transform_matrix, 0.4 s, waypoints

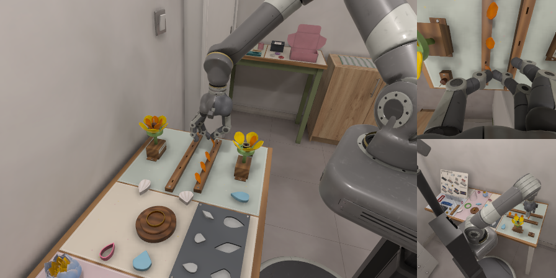R 564 -44 93, 0 0 -100, 93 36 0, 0, tips 0 2 170, 30 60 178, 0 21 176, -30 60 178. Camera 138 591 602, 48 -67 -57, -80 -60 5
matrix: -0.358 0.934 0.003 0.564 0.934 0.358 -0.002 -0.044 -0.003 0.002 -1.000 0.093; gripper: 0.000; thumb: 0.000 0.002 0.170; index: 0.030 0.060 0.178; middle: 0.000 0.021 0.176; ring: -0.030 0.060 0.178

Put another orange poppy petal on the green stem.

matrix: 0.051 0.999 0.000 0.528 0.999 -0.051 0.002 -0.046 0.002 0.000 -1.000 0.183; thumb: 0.000 0.009 0.166; middle: 0.000 0.010 0.172
